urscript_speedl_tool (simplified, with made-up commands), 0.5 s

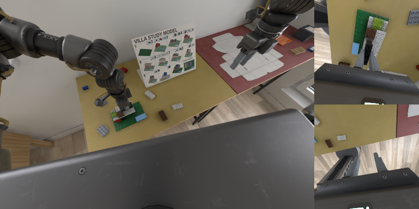R 328 312 346, -1 100 0, 90 1 44, 42. L -161 498 252, -1 100 0, -45 -1 89, 15. Camera 626, 0 89 46, 100 0 0

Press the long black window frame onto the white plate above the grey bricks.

right: speedl(in_tool([0.000, 0.000, 0.000, 0.00, 0.00, 0.00]), a=5)
right: rq_move(158)
left: speedl(in_tool([-0.007, -0.008, 0.014, 0.01, -0.01, 0.01]), a=5)
left: rq_move(255)
